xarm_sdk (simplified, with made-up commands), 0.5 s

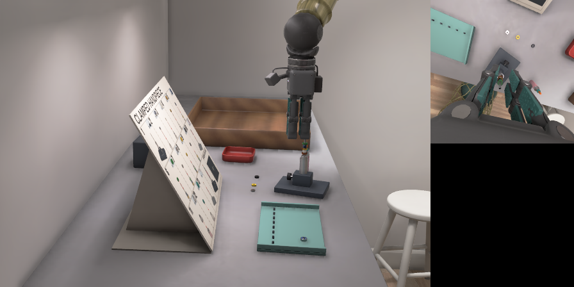R 607 -319 155, -1 0 -100, -24 -97 0, 23. Camera 1080 919 497, -21 -94 -28, -98 21 2
arm.set_servo_cartesian([606.5, -319.0, 155.0, 179.7, 0.3, -13.8])
arm.set_gripper_position(176)

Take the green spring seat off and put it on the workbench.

arm.set_servo_cartesian([606.7, -318.9, 137.1, 179.7, 0.2, -13.8])
